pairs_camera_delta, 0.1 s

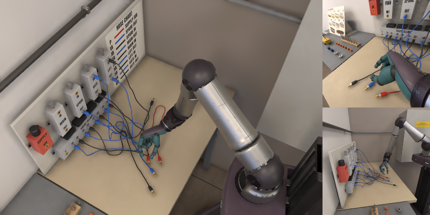R -58 192 1332, -15 97 19, -97 -18 14, 12, tips 15 28 125, 15 66 125, 6 44 74, -10 40 66, -21 39 60. Base. Camera 1280, 0 -59 -80

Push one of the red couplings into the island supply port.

position x=+5 y=+0 z=+25 rotation rx=+3.0 ry=-7.0 rz=-10.4 grip=-1 thumb thumb_x=+0 thumb_y=+0 thumb_z=+0 index index_x=+0 index_y=+0 index_z=+0 middle middle_x=+0 middle_y=+0 middle_z=+0 ring ring_x=+0 ring_y=+0 ring_z=+0 little little_x=+0 little_y=+0 little_z=+0
